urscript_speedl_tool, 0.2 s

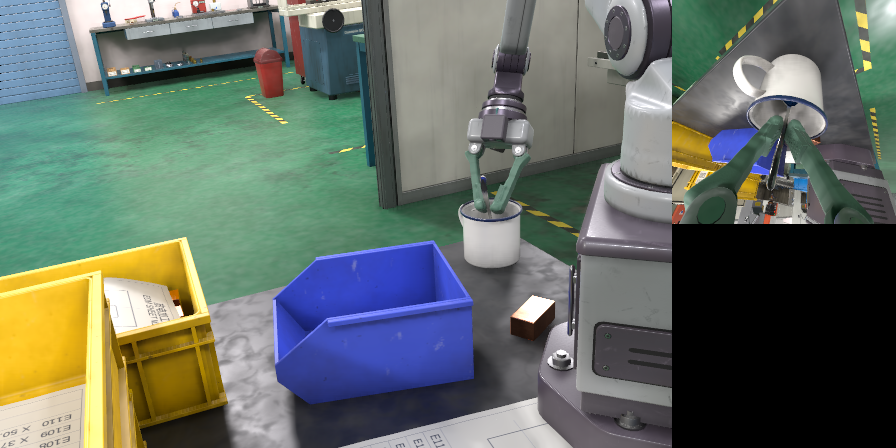R 188 340 871, -26 86 -45, 88 1 -48, 5. Camera 1208, -4 37 93, 99 11 0

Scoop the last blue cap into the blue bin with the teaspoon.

speedl(in_tool([0.003, 0.000, 0.009, 0.00, 0.33, 0.00]), a=5)
rq_move(255)
